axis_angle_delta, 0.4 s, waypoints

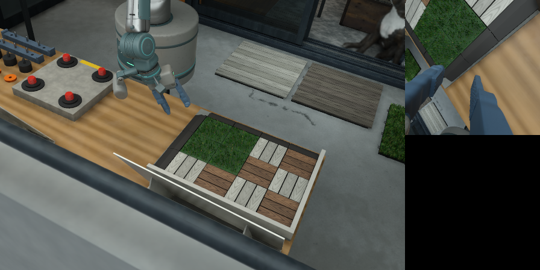R 304 422 109, -29 24 -92, 72 -58 -38, 53. Base. Camera 963 1144 919, -55 -48 -68, -71 70 8

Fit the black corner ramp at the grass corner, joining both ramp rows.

position: 5.6 -1.3 0.1; rotation: -0.03 -0.08 1.00 40.7
base: 0.0 0.0 0.0
